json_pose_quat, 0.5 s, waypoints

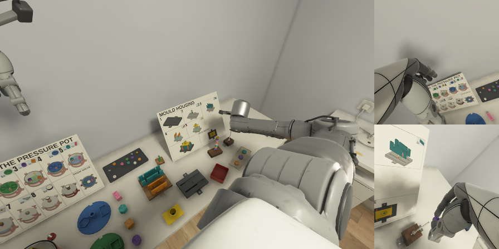R 345 -803 159, 1 -5 -100, 31 -95 5, 2, tips 17 37 122, 19 62 123, 7 49 67, -11 46 60. L 595 -83 604, 0 0 -100, -100 0 0, 104, tips 9 10 133, 25 -112 135, 6 -113 135, -11 -113 131. Base. Camera 107 -71 802, 47 -59 -66, -78 -62 0
{"right": {"position": [0.345, -0.803, 0.159], "rotation": [0.024, 0.987, 0.158, 0.003], "gripper": 0.002, "thumb": [0.017, 0.037, 0.122], "index": [0.019, 0.062, 0.123], "middle": [0.007, 0.049, 0.067], "ring": [-0.011, 0.046, 0.060]}, "left": {"position": [0.595, -0.083, 0.604], "rotation": [0.000, -0.707, 0.707, 0.001], "gripper": 0.104, "thumb": [0.009, 0.010, 0.133], "index": [0.025, -0.112, 0.135], "middle": [0.006, -0.113, 0.135], "ring": [-0.011, -0.113, 0.131]}, "base": [0.000, 0.000, 0.000]}

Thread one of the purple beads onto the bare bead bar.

{"right": {"position": [0.345, -0.806, 0.157], "rotation": [0.028, 0.987, 0.157, 0.002], "gripper": 0.000, "thumb": [0.018, 0.047, 0.118], "index": [0.020, 0.055, 0.120], "middle": [0.007, 0.048, 0.068], "ring": [-0.011, 0.046, 0.061]}}
